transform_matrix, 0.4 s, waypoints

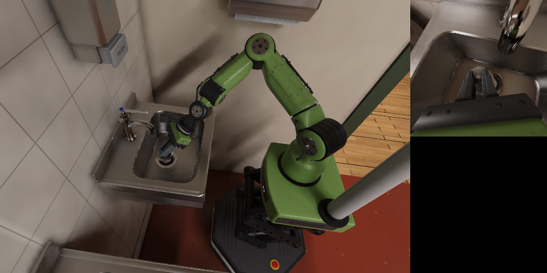R 514 -20 855, 57 30 -77, 46 -89 -1, 19. Camera 345 442 1538, 2 -63 -78, -99 -12 6
matrix: 0.688 0.455 0.566 0.514 0.346 -0.890 0.295 -0.020 0.638 -0.007 -0.770 0.855; gripper: 0.019

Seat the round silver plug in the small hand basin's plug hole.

matrix: 0.687 0.454 0.567 0.510 0.346 -0.891 0.294 -0.041 0.639 -0.006 -0.769 0.828; gripper: 0.001
